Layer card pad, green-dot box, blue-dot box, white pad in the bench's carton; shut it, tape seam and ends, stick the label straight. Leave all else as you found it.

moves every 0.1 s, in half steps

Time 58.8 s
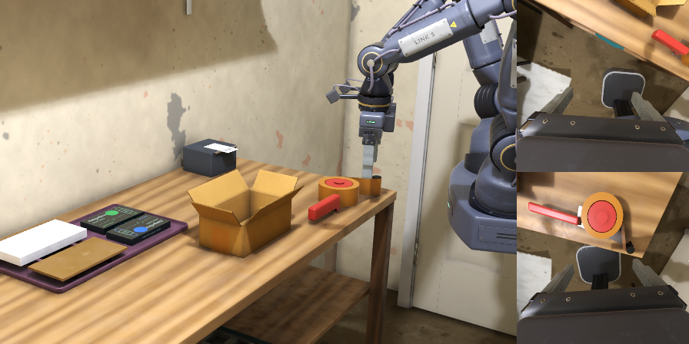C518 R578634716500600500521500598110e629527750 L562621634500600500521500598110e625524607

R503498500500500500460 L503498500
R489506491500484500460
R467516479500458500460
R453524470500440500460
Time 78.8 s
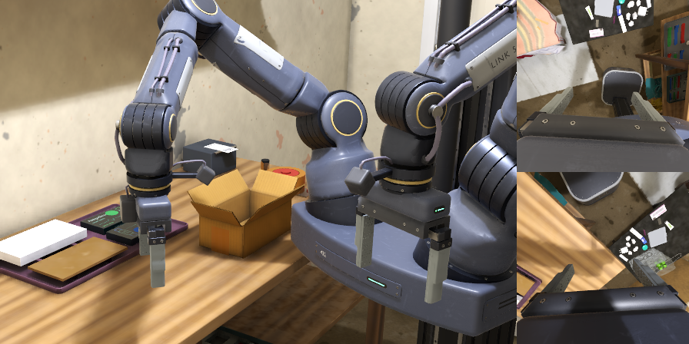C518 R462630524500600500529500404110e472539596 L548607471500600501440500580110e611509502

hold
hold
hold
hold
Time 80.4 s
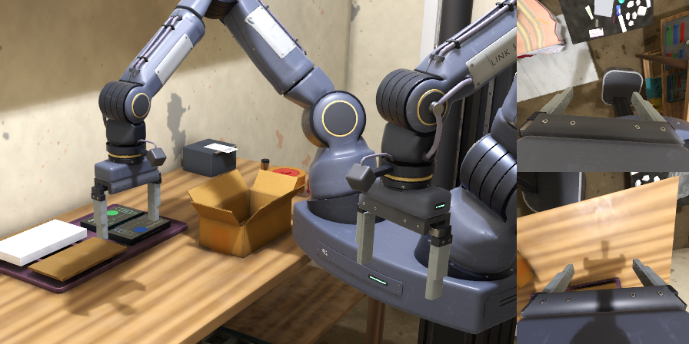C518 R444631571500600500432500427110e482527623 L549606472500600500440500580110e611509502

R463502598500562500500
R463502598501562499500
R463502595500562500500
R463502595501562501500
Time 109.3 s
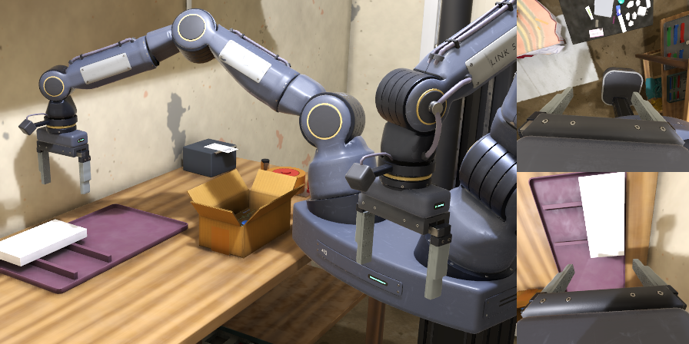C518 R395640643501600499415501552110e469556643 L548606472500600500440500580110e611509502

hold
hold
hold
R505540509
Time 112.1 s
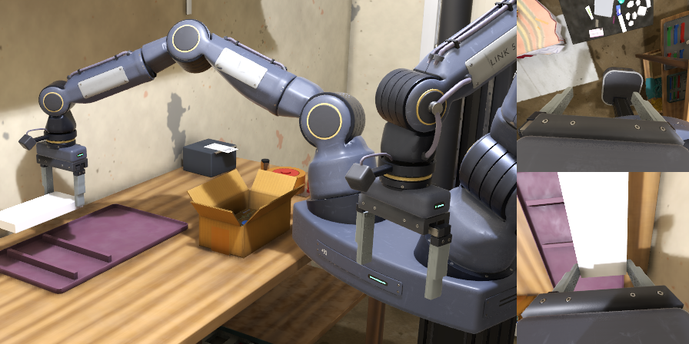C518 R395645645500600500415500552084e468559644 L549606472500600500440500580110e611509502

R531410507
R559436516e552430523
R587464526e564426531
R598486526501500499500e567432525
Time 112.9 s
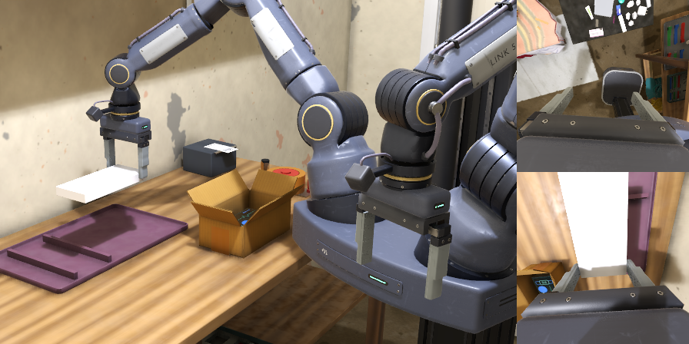C518 R432633655500600501415500552084e493530651 L549606472500600500440500580110e610509501

R601498526501500499500
R602498528
R599498528
R602498528
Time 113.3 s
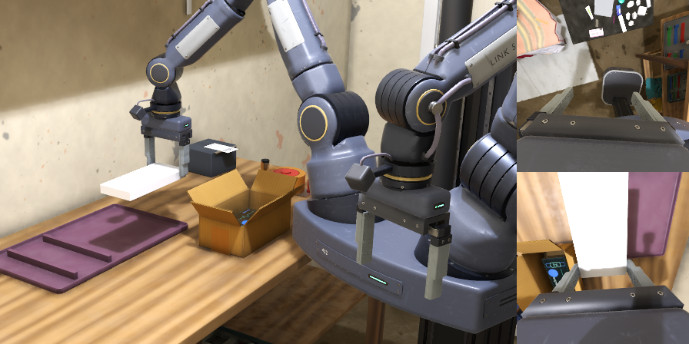C518 R451633660500600502415500552084e506520648 L549606472500600500440500580110e610509501

R601498526
R601498526501500499500
R599498528
R599498528
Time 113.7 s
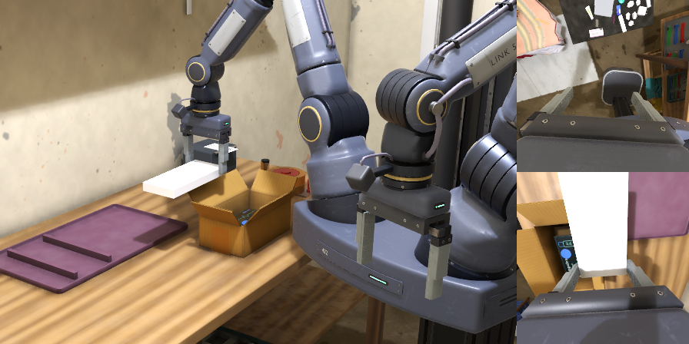C518 R476633667501600502415499552084e516514642 L549606472500600500440500580110e610509501

R602498528
R600500525
R599500528501500499500
R599498528
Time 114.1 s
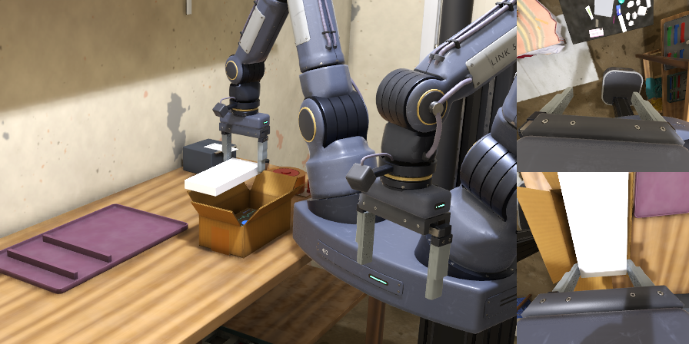C518 R497633672501600503415499553084e521510636 L549606472500600500440500580110e610509501

R594498525
R557498515
R518500505
hold
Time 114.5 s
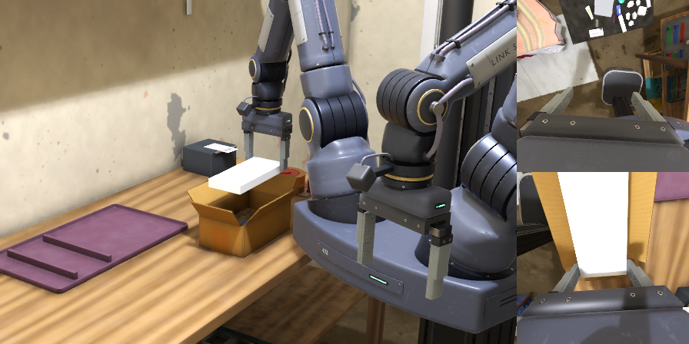C518 R508633675501600503415499553084e522509634 L549606472500600500440500580110e610509501

R500500500500500497500
hold
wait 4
R501500501
hold
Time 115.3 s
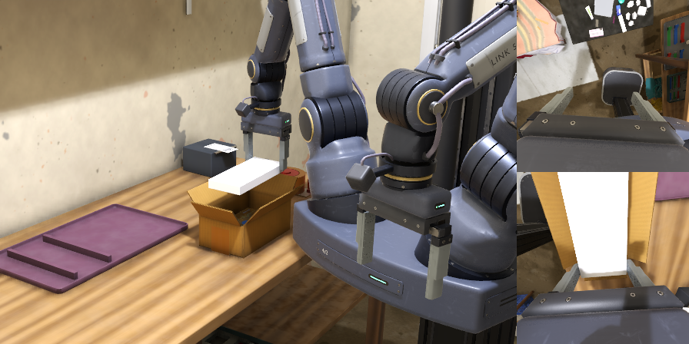C518 R507633675502600503415500553084e522509634 L549606472500600500440500580110e610509501

hold
hold
R500532497509500495500
R499562496517498489500
R495564494519498491500
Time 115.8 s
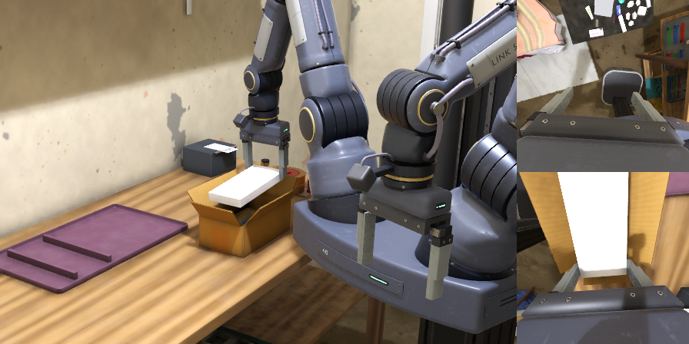C518 R507640675507599509415501552084e520512639 L549606472500600500440500580110e610509501

R495552494514500495500
R496540496509500497500
R500530497506500497521
R501516499
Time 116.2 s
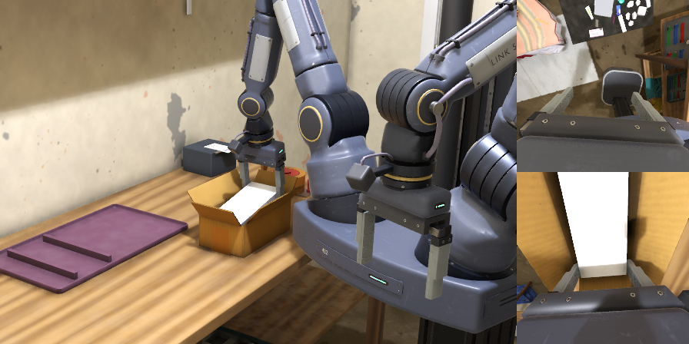C518 R506649674509598516414500552084e512517646 L549606472500600500440500580110e610509501

hold
hold
hold
hold
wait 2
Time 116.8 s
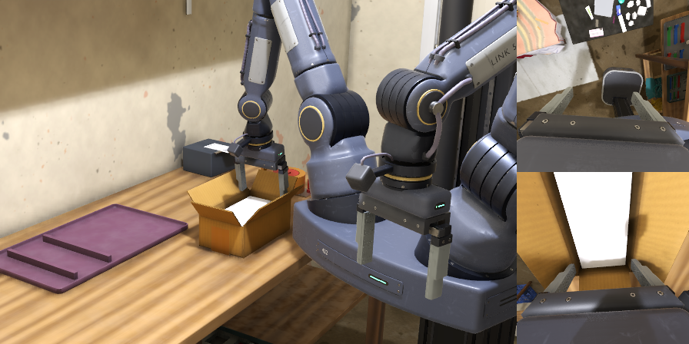C518 R506651674510598517415500552104e511517646 L549606472500600500440500580110e610509501

R503474500493500504500
R503448497486500508500
R502434496481500509500
R497430494478500512500
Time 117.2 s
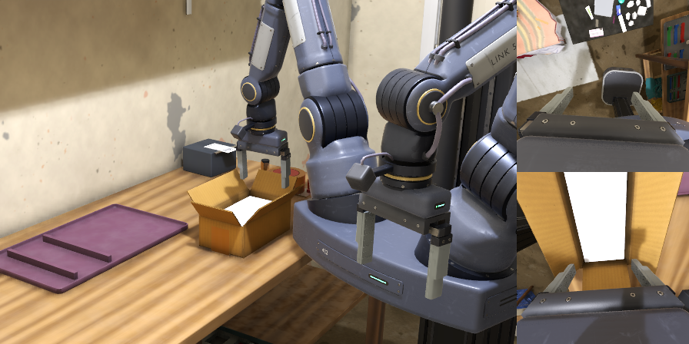C518 R507641673506599508415500552105e520512640 L549606472500600500440500580110e610509501

R495440494481500512500
R494468497
R499492499497498503500
hold
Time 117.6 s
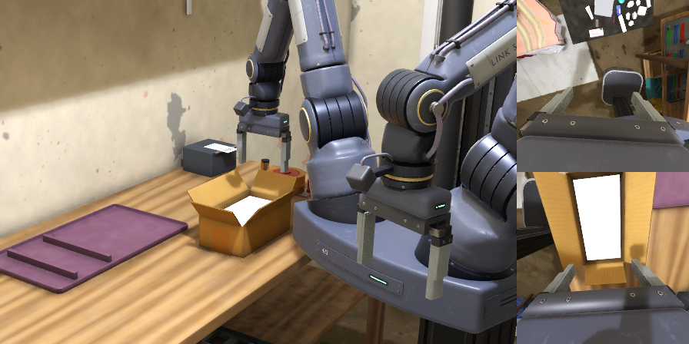C518 R506633672500600500414500552105e522509633 L549606472500600500440500580110e610509501

hold
hold
B499500497
B496500487
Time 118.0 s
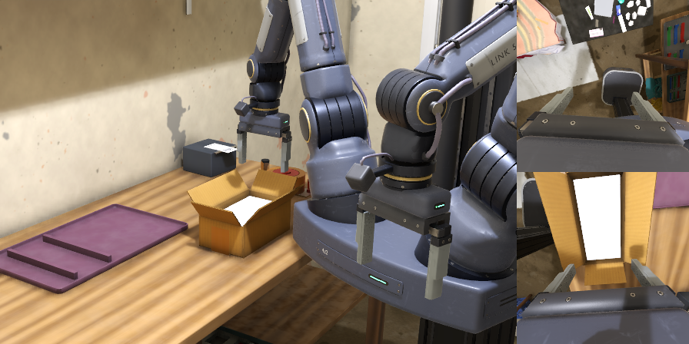C518 R506633673500600500414500552105e522509634 L549606472500600500440500580110e610509501

B492500472
B487500457
B484500446
B481501437
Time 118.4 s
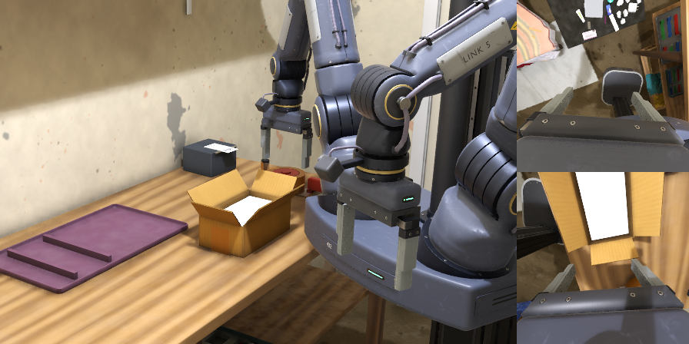C518 R519633682500600500420500560105e534509643 L542606478500600500449500586110e605509501

B480501432
B479501430
B480501434
B482501440
